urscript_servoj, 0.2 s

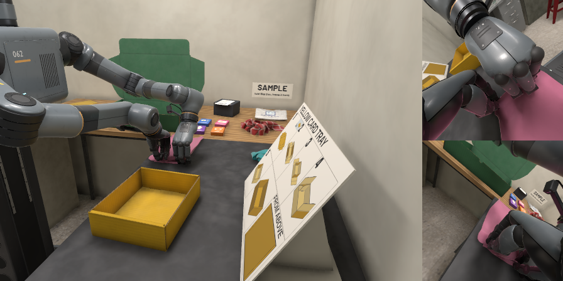R joints 60 38 -79 107 73 -39 -11, 461 102 19, 0 8 -100, 4 100 8, 0, tips 15 43 123, 24 49 124, 6 48 125, -13 48 121. L joints 40 41 -44 94 82 -73 -49, 551 93 17, 0 6 -100, 5 100 6, 0, tips 18 -39 124, 24 -51 125, 6 -51 126, -13 -47 121. Torso joints 633. Base. Camera 803 -809 444, -15 92 -35, 99 16 1
servoj([1.0466, 0.6681, -1.3730, 1.8609, 1.2731, -0.6798, -0.1858]) # right
rq_move(255) # right
set_thumb([0.015, 0.043, 0.123]) # right
set_index([0.024, 0.049, 0.124]) # right
set_middle([0.006, 0.048, 0.125]) # right
set_ring([-0.013, 0.048, 0.121]) # right
servoj([0.7049, 0.7241, -0.7592, 1.6403, 1.4366, -1.2718, -0.8603]) # left
rq_move(255) # left
set_thumb([0.018, -0.039, 0.124]) # left
set_index([0.024, -0.051, 0.125]) # left
set_middle([0.006, -0.051, 0.126]) # left
set_ring([-0.013, -0.047, 0.121]) # left
set_torso([0.633])
set_base([0.000, 0.000, 0.0000])

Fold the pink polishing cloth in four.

servoj([1.0446, 0.6854, -1.3570, 1.8785, 1.2917, -0.6742, -0.1966]) # right
rq_move(248) # right
set_thumb([0.017, 0.033, 0.123]) # right
set_index([0.025, 0.064, 0.126]) # right
set_middle([0.006, 0.068, 0.128]) # right
set_ring([-0.015, 0.072, 0.124]) # right
servoj([0.7055, 0.7202, -0.7620, 1.6310, 1.4363, -1.2706, -0.8648]) # left
set_thumb([0.020, -0.066, 0.111]) # left
set_index([0.023, -0.036, 0.118]) # left
set_middle([0.006, -0.040, 0.121]) # left
set_base([0.000, 0.000, -0.0002])
